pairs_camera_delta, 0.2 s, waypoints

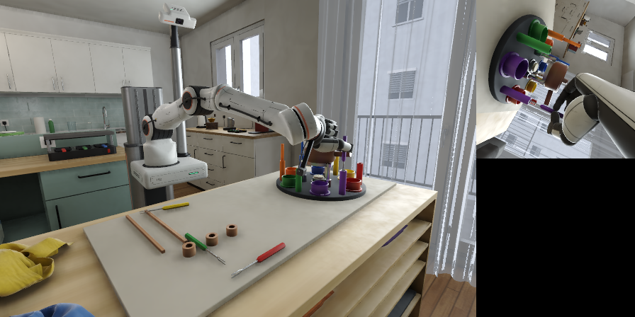R 348 -34 780, 94 20 27, -24 -18 96, 0, tips 24 51 154, 26 76 157, 9 62 94, -14 59 84, -31 58 76. Base. Camera 315, -3 -98 -20

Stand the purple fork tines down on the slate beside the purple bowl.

position x=+0 y=+23 z=+4 rotation rx=+0.2 ry=+0.0 rz=+0.1 thumb thumb_x=+0 thumb_y=+3 thumb_z=-2 index index_x=+0 index_y=-2 index_z=-1 middle middle_x=+0 middle_y=+0 middle_z=+0 ring ring_x=+0 ring_y=+0 ring_z=-1 little little_x=+0 little_y=+0 little_z=+0 | base forward=+0 left=+0 turn_left=+0.0
